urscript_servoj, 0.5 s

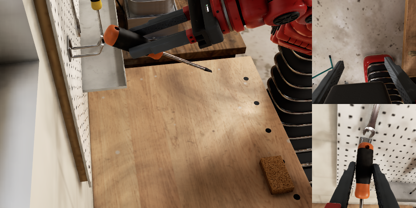R joints 72 34 -21 13 -56 -35 -156, 430 -763 1468, -13 -91 -38, -99 9 14, 33. L joints 49 34 -31 6 13 -40 19, 655 168 1148, 0 0 -100, 0 -100 0, 80. Torso joints 772. Camera 956 -811 1895, -67 10 -74, 15 99 0
servoj([1.2490, 0.5875, -0.3670, 0.2244, -0.9750, -0.6071, -2.7310]) # right
rq_move(151) # right
servoj([0.8477, 0.5997, -0.5400, 0.1048, 0.2305, -0.6956, 0.3371]) # left
rq_move(0) # left
set_torso([0.772])

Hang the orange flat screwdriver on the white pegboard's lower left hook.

servoj([1.2475, 0.5840, -0.3516, 0.2195, -0.9499, -0.5945, -2.7252]) # right
rq_move(182) # right
